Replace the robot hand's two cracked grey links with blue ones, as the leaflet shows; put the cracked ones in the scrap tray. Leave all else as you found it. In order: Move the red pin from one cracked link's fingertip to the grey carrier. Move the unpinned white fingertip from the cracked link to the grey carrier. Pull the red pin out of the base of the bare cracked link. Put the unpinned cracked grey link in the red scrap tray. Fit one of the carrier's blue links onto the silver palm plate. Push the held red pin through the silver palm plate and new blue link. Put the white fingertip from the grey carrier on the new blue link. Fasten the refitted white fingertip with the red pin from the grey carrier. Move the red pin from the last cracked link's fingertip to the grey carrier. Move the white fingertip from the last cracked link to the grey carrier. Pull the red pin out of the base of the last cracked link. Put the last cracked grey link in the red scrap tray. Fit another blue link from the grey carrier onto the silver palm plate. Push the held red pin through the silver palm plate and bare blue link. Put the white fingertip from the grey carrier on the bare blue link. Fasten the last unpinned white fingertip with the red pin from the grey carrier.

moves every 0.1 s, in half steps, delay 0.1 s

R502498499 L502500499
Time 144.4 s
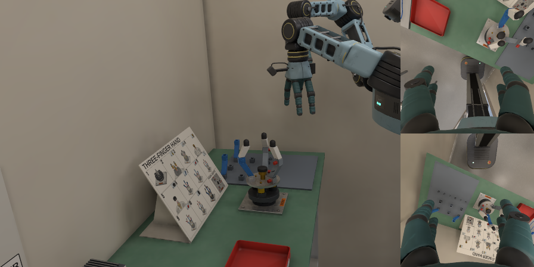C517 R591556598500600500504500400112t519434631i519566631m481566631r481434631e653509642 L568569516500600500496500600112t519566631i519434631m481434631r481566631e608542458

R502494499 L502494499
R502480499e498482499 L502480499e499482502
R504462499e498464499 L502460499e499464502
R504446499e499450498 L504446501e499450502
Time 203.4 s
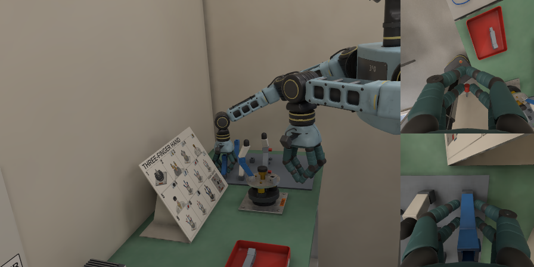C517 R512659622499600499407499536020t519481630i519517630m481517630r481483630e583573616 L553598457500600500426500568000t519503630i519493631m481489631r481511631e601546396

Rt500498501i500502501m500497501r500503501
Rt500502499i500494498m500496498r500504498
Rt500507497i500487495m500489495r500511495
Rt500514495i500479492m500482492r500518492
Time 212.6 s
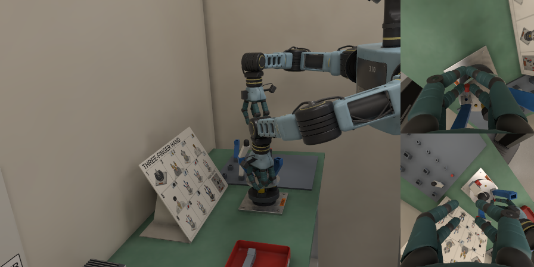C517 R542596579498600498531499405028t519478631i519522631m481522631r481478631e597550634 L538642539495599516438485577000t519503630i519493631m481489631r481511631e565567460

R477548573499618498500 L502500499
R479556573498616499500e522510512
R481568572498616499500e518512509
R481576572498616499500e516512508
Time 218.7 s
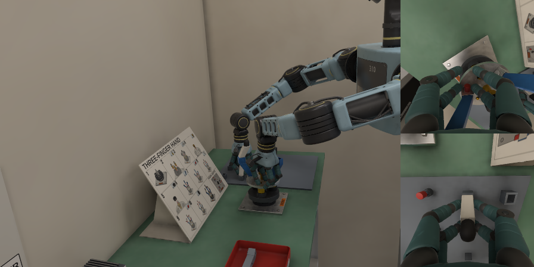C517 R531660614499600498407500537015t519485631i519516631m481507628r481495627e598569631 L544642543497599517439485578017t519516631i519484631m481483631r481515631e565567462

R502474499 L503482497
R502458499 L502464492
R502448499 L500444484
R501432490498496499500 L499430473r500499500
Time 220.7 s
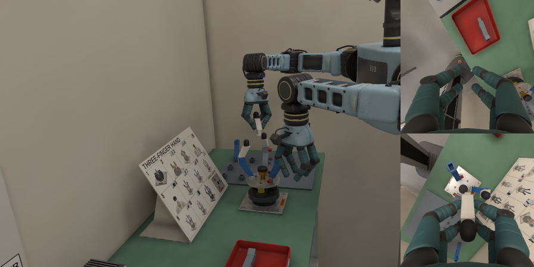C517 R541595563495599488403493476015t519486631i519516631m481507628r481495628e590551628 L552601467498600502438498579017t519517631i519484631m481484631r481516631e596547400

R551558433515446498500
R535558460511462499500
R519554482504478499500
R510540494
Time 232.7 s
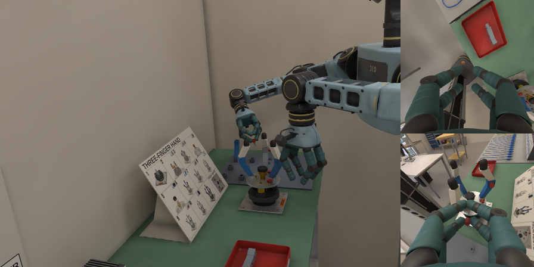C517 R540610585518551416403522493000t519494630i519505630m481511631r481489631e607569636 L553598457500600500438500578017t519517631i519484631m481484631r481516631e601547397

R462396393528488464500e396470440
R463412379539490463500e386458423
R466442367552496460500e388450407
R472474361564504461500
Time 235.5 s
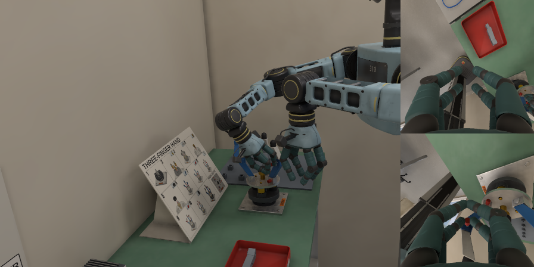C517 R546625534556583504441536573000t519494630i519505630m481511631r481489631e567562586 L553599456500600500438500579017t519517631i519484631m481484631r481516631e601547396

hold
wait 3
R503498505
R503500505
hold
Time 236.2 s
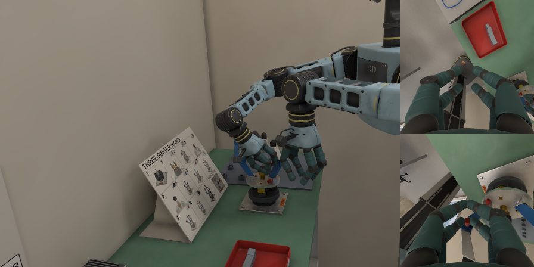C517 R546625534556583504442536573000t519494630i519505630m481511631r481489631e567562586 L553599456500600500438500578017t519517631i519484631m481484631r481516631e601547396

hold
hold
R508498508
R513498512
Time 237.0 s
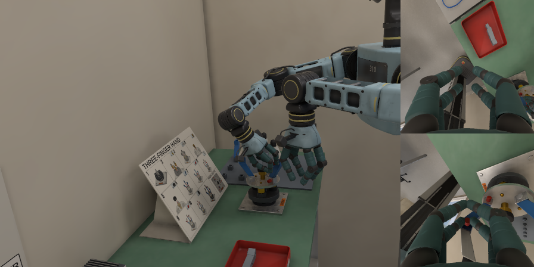C517 R548625536556583504442536573000t519494630i519505630m481511631r481489631e568562590 L553599456500600500438500578017t519517631i519484631m481484631r481516631e601547396

hold
hold
R505500503
R507500506
hold
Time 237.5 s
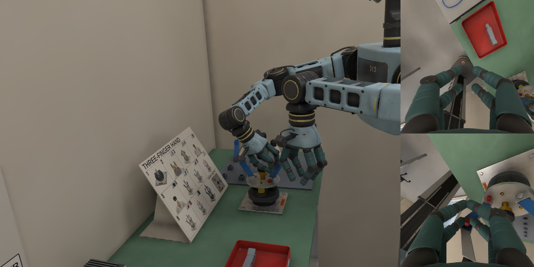C517 R549625537556583504442536573000t519494630i519505630m481511631r481489631e568562590 L553599456500600500438500578017t519517631i519484631m481484631r481516631e601547396

hold
hold
hold
Rt500509495m500480490
Rt500504497i500490494m500486493r500514493
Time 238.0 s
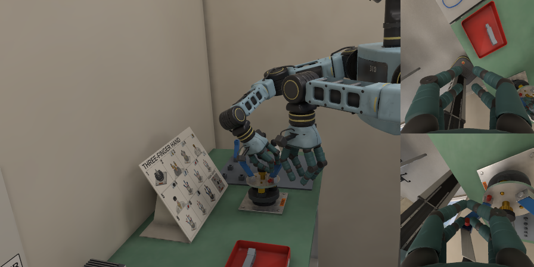C517 R549625537556583504442536573000t519494630i519505630m481511631r481489631e568562591 L553599456500600500438500578017t519517631i519484631m481484631r481516631e601547396

Rt500495500i500503499m500497498r500503498
Rt500489501i500512501m500505499r500495500
Ri500512502m500507500r500494500
Rt500493501m500507500r500494500
Ri500505501m500504500
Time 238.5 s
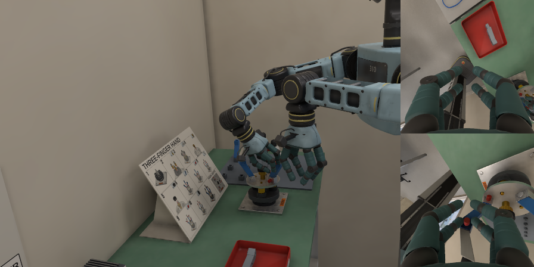C517 R549625537556583504442536573014t519484631i519514631m481516631r481484631e568562591 L553599456500600500438500579017t519517631i519484631m481484631r481516631e601547396

Rm500501500r500499500
hold
Rm500499500
R501496502
R499490504
R495480505
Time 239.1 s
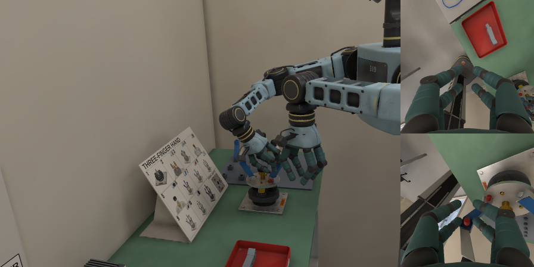C517 R549625537556583504442536573019t519483631i519517631m481518631r481482631e568562591 L553599456500600500438500578017t519517631i519484631m481484631r481516631e601547396

R487462509
R480446511
R476434514
R474432514e496466493
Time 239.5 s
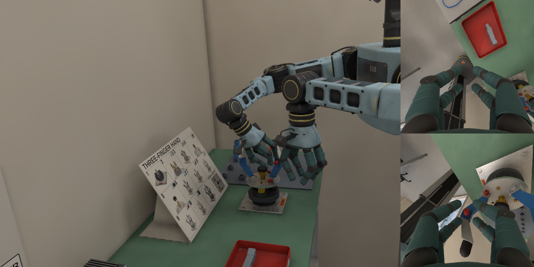C517 R547619538556583504442536573019t519483631i519517631m481518631r481482631e568560591 L553599456500600500438500578017t519517631i519484631m481484631r481516631e601547396

R478440513499496502500e494468490
R485452511497492503500e497472495
R492462506493476511500
R499466504489460518500e498466506
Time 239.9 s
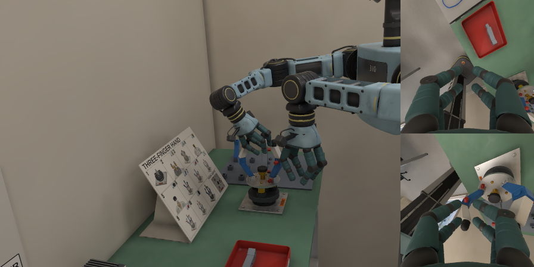C517 R542608540554584504439536570019t519483631i519517631m481518631r481482631e567554591 L553599456500600500438500578017t519517631i519484631m481484631r481516631e601547396

R506464502486438523500e500452506
R511460499483424525500e503454511
R518456494486414523500e504456507
R523452491489412520500e507444504
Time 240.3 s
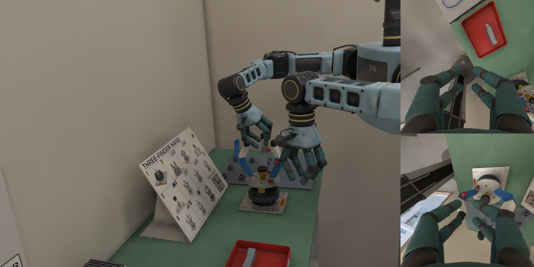C517 R542603540541590513416532545019t519483631i519517631m481517631r481482631e568547593 L553599456500600500438500578017t519517631i519484631m481484631r481516631e601546396

R528448489494414517500e507442498
R533446486496420514500e510436494
R532450488500438508500e510442492
R529458491501458504500e510452492
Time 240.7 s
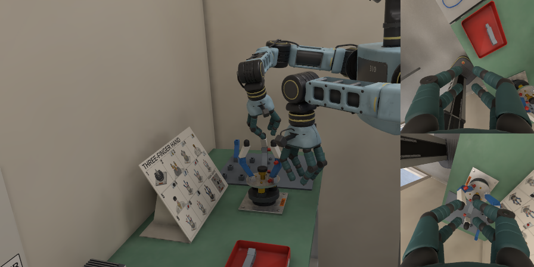C517 R546593538518595525403521489019t519483631i519517631m481517631r481482631e569537594 L553599456500600500438500578017t519517631i519484631m481484631r481516631e601547396

R520472495501478502500e505476495
Re502492499
hold
hold
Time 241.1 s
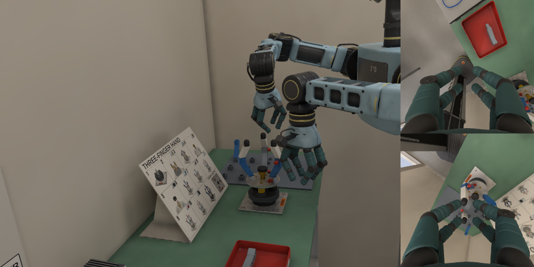C517 R549588537512595528405519476019t519483631i519517631m481517631r481482631e571531593 L553599456500600500438500578017t519517631i519484631m481484631r481516631e601547396

R503500503
B499499500
B495492500
B487480500
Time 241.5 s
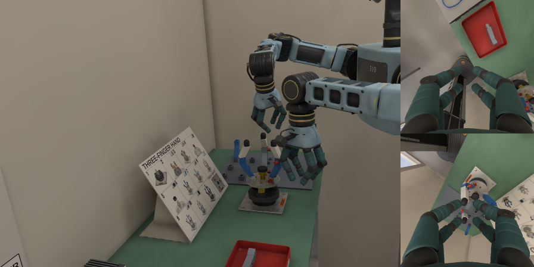C517 R549589537513595528405520476019t519483631i519517631m481517631r481482631e571531593 L553599456500600500438500579017t519517631i519484631m481484631r481516631e601547397

B479468501
B474460501
B472458500
B474461500
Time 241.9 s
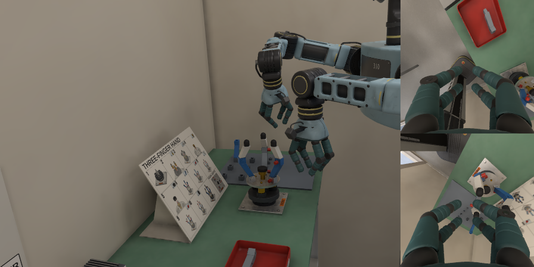C517 R560588552513595528405520476019t519483631i519517631m481517631r481482631e579531606 L564598471500600500438500578017t519517631i519484631m481484631r481516631e610547409

B480470500
B488482500
hold
hold
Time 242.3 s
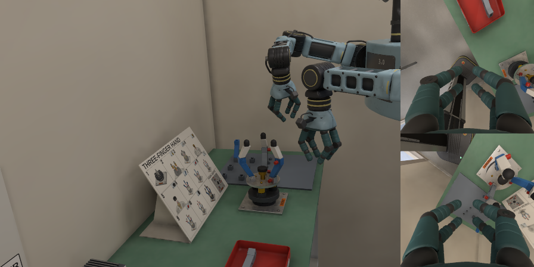C517 R568588564513595528405519476019t519483631i519517631m481517631r481482631e588531618 L572598483500600500438500578017t519517631i519484631m481484631r481516631e619547422

hold
hold
hold
hold
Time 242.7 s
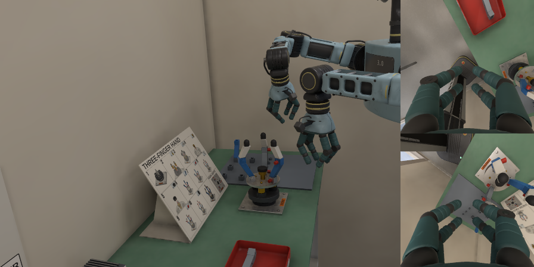C517 R566589562513595528405520476019t519483631i519517631m481517631r481482631e588531618 L571599481500600500438500578017t519517631i519484631m481484631r481516631e619547422

hold
hold
hold
hold
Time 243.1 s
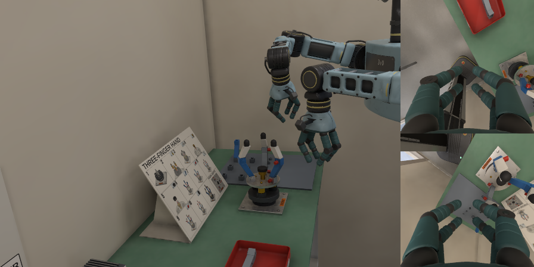C517 R567588563513595528405520476019t519483631i519517631m481517631r481482631e588531618 L571598482500600500438500578017t519517631i519484631m481484631r481516631e619547422

hold
hold
R506518508498492499500
R507538512495482497500
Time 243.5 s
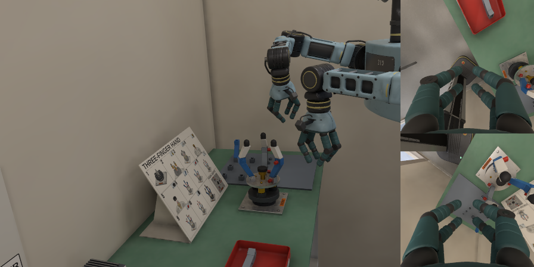C517 R567588563513595528405520476019t519483631i519517631m481517631r481482631e588531618 L571599482500600500438500578017t519517631i519484631m481484631r481516631e619547422

R508558517488462499500
R509568523485444502500
R506572526484430512500
R501572527486424521500e517524554
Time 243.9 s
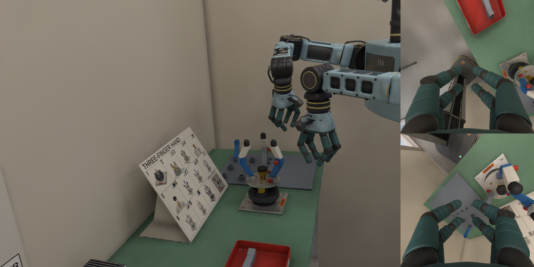C517 R568599565506597524414517452019t519483631i519517631m481517631r481482631e589536623 L571599482500600500438500578017t519517631i519484631m481484631r481516631e619547422

R496568524492424529500e517516546
R493564521501430535500
R489560518508438541500
R487556517513444545500
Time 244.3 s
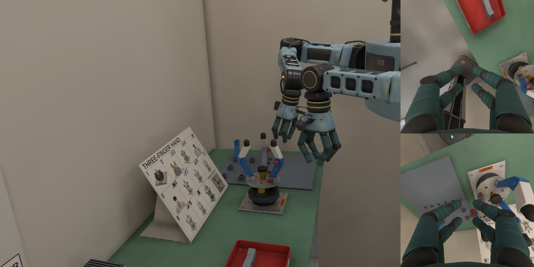C517 R566611569479596518442503419019t519483631i519517631m481517631r481482631e591539632 L571598482500600500438500578017t519517631i519484631m481484631r481516631e619547422

R488550515516454543500
R488542513515464539500
R491534512511478530500
R491526510507488522500
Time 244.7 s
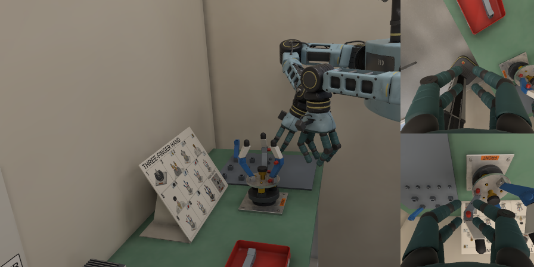C517 R562620572451586516466499406019t519483631i519517631m481517631r481482631e591542633 L571599482500600500438500578017t519517631i519484631m481484631r481516631e619547422

R487526509
R483528508
R486522507
hold
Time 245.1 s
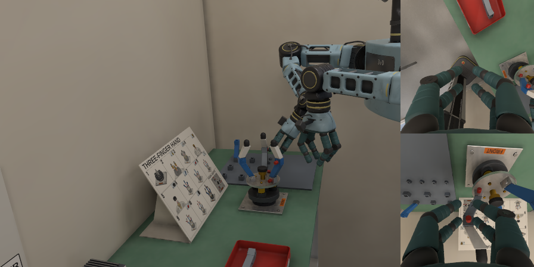C517 R560625573445582516470498405019t519483631i519517631m481517631r481482631e591544632 L571599482500600500438500578017t519517631i519484631m481484631r481516631e619547422

R499502502
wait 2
R502500499
R501500498
hold
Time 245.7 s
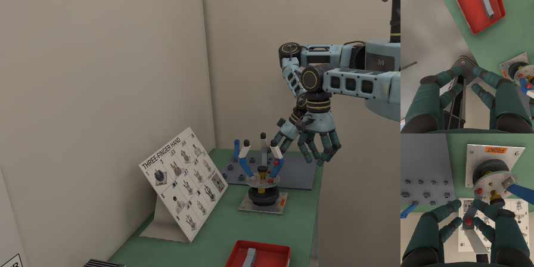C517 R559626573445582516470498405019t519483631i519517631m481517631r481482631e591545632 L571599482500600500438500578017t519517631i519484631m481484631r481516631e619547422

hold
R502498501
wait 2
Rt500504500i500495500m500496500r500505500
hold
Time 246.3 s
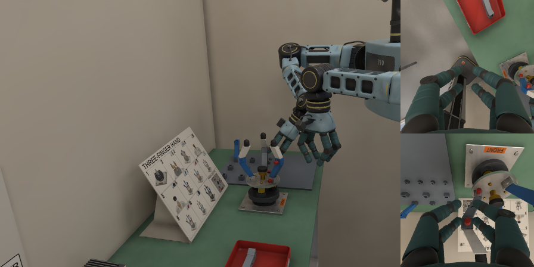C517 R559626573445582516470498405019t519483631i519517631m481517631r481482631e590545631 L571599482500600500438500578017t519517631i519484631m481484631r481516631e619547422

Rt500505500i500494500m500495500r500505500
Rt500505500i500494500m500495500r500505500
Rt500505500i500494500m500495500r500505500
Rt500505500i500494500m500501500r500500499
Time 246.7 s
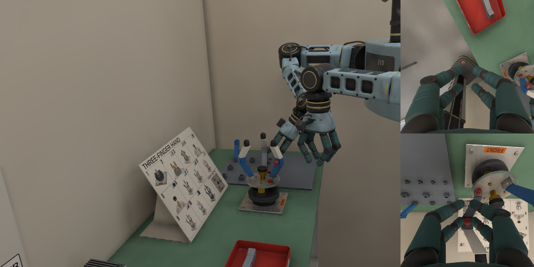C517 R559626573445582516470498405006t519489631i519511631m481513631r481487631e590545631 L571599482500600500438500578017t519517631i519484631m481484631r481516631e619547422

Rt500505500i500494500m500501500r500500499
Rt500505500
Rt500501499i500496498m500494498r500506499
Rt500505497i500490494m500487495r500512496
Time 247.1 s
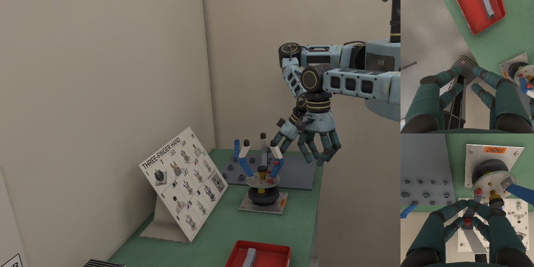C517 R559626573445582516470498405000t519493632i519507632m481514632r481487631e590545631 L571599482500600500438500578017t519517631i519484631m481484631r481516631e619547422

Rt500509495i500484491m500481492r500518493
Rt500511494i500482489m500479490r500520490
Ri500483490
hold
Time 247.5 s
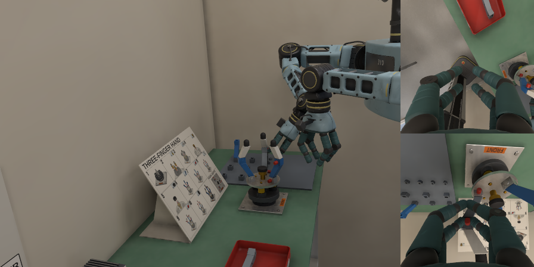C517 R559626573445582516470498405000t519494630i519504630m481512631r481489631e590545631 L571599482500600500438500578017t519517631i519484631m481484631r481516631e619547422

hold
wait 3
R517500496
R534500490e494498490
R545500487502498499500e491496485
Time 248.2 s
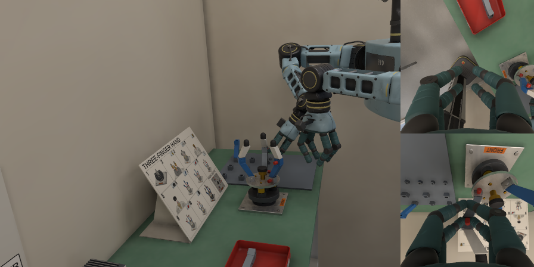C517 R559626572445582516469498405000t519494630i519504630m481512631r481489631e590546631 L571599482500600500438500578017t519517631i519484631m481484631r481516631e619547422

R544500489505498497500
R538500497511500490500
R531502508516502479500
R528504526521506466500
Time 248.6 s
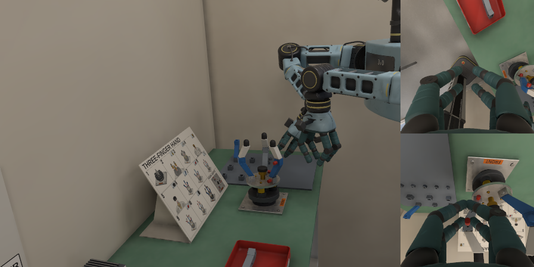C517 R566626571446582518470502405000t519494630i519504630m481512631r481489631e589545628 L571598482500600500438500578017t519517631i519484631m481484631r481516631e619547422

R526506542525510453500
R526508560523508442500
R520512575520504433500
R514516590515496427500
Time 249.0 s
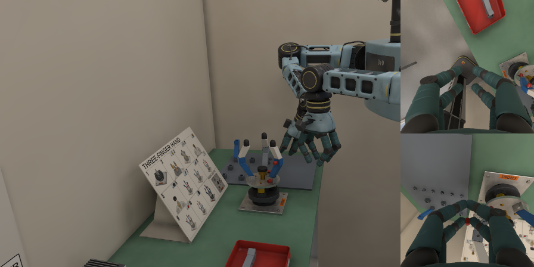C517 R571627577469590532470523407000t519494630i519504630m481512631r481489631e589545628 L571599482500600500438500578017t519517631i519484631m481484631r481516631e619547422

R508518603509486426500
R501520614503476424500
R497524623499466423500e526512542
R492528632497458423500
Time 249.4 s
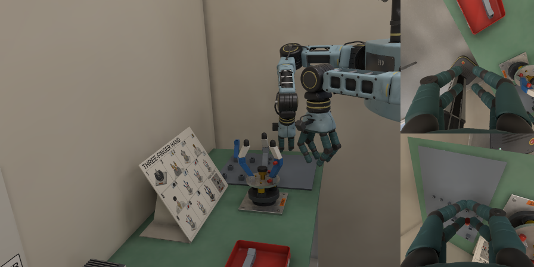C517 R573630594507592538490539408000t519494630i519504630m481512631r481489631e594546638 L571599482500600500438500578017t519517631i519484631m481484631r481516631e619547422

R485530637497450423500
R482532640497446425500
R480538641498442427500
R477542637500444430500e479548463
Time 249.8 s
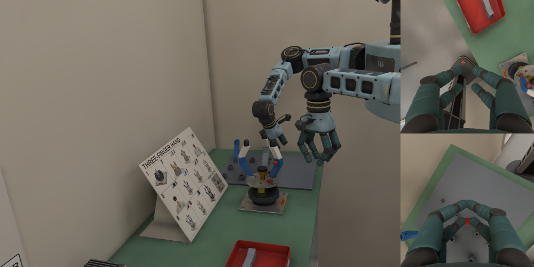C517 R572635615535584542528534410000t519494630i519504630m481512631r481489631e596551642 L571598482500600500438500578017t519517631i519484631m481484631r481516631e619548422

R476548630501446434500e474556450
R478552610501454442500e474566440
R482554586502464453500e481580437
R489554551502476469500e490578444
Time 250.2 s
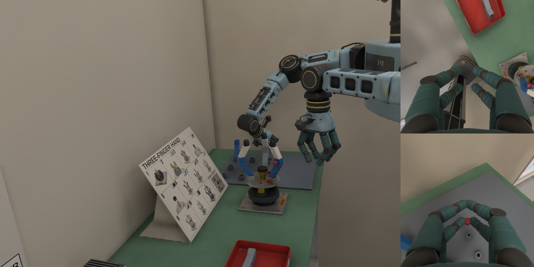C517 R567644641553563556567508426000t519494630i519504630m481512631r481489631e593560635 L571598482500600500438500578017t519517631i519484631m481484631r481516631e619547422

R495550526502486484500e499568454
R502536509
hold
hold
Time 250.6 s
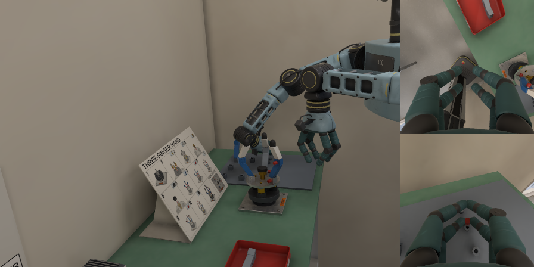C517 R566651648557555561574498433000t519494630i519504630m481512631r481489631e592572627 L571599482500600500438500578017t519517631i519484631m481484631r481516631e619547422

hold
hold
hold
hold
hold
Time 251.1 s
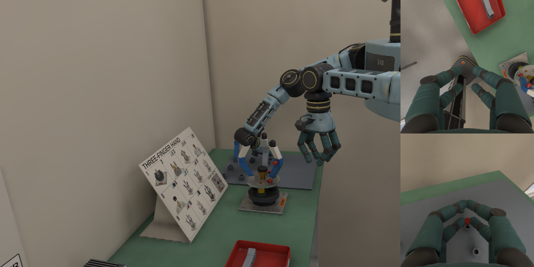C517 R566653648556555562575499434000t519494630i519504630m481512631r481489631e592572626 L571599482500600500438500578017t519517631i519484631m481484631r481516631e619547422

R501498498
hold
hold
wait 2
R504504501
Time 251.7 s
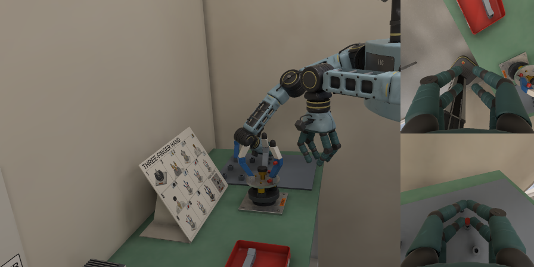C517 R565653647556555562575499434000t519494630i519504630m481512631r481489631e592573626 L571599482500600500438500578017t519517631i519484631m481484631r481516631e619547422

R504510499502500499500
R502514499
R502514499
R502516499
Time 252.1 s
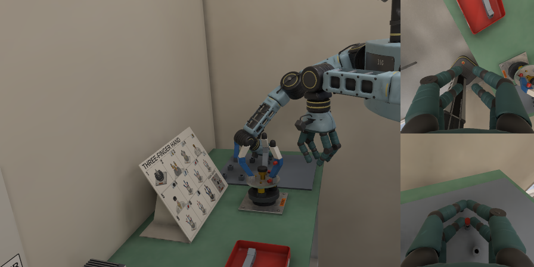C517 R566655647556554563575499434000t519494630i519504630m481512631r481489631e592574624 L571598482500600500438500578017t519517631i519484631m481484631r481516631e619547422

R504518501
hold
hold
R502500501
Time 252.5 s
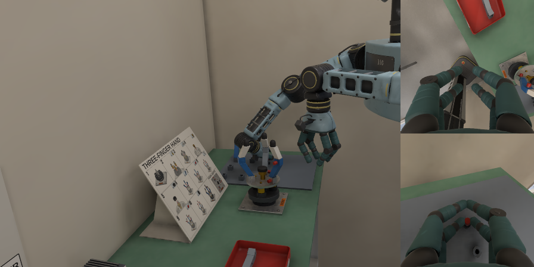C517 R566657647556554563575499434000t519494630i519504630m481512631r481489631e592578622 L571599482500600500438500578017t519517631i519484631m481484631r481516631e619547422

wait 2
Ri500484491m500481491r500519491
Rt500504497i500492494m500487494r500512494
Rt500492500i500506499m500500498r500499498
Rt500485501i500517501m500510500r500490500
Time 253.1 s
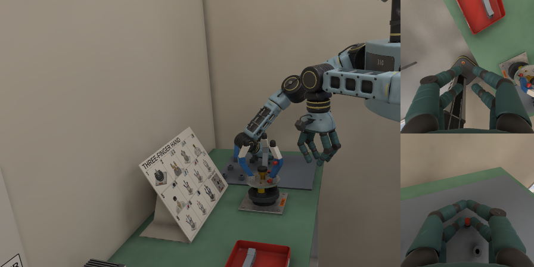C517 R566658647556554563575499434000t519494630i519505630m481512631r481489631e592578621 L571599482500600500438500578017t519517631i519484631m481484631r481516631e619547422

Rt500485502i500517502m500511501r500488501
Rm500511501r500489501
Rm500505500r500495500
Rt500499500
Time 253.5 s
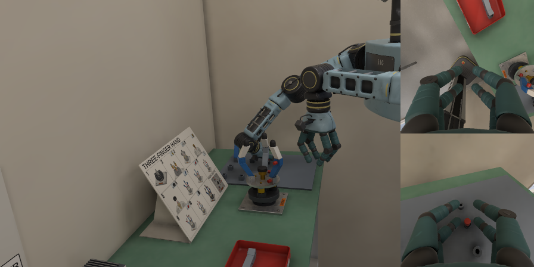C517 R566658647556554563575499434025t519478631i519520631m481521631r481479631e592578622 L571599482500600500438500578017t519517631i519484631m481484631r481516631e619547422

hold
hold
R502498499
R498492493
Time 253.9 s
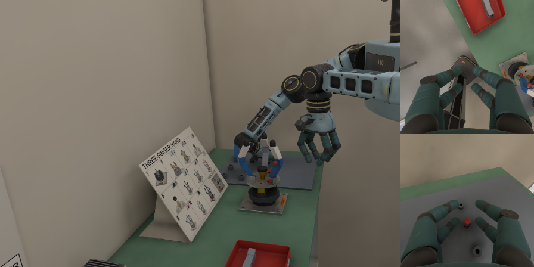C517 R566658647556554563575499434028t519478631i519522631m481523631r481477631e592578622 L571599482500600500438500578017t519517631i519484631m481484631r481516631e619547422

R489484485
R477468469496498501500
R469450451491498504500
R466426431481496508500
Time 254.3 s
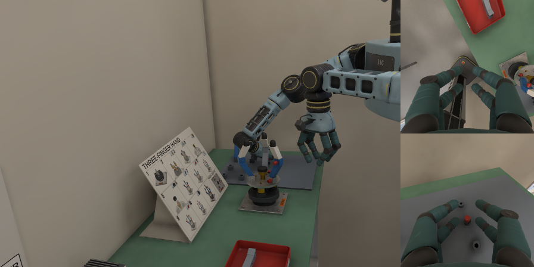C517 R563655645556554563575498434028t519478631i519522631m481523631r481477631e591577620 L571599482500600500438500578017t519517631i519484631m481484631r481516631e619547422

R470406418474492512500
R476394411467490514500e492402546
R481388406463488515500
R486386403458488518500
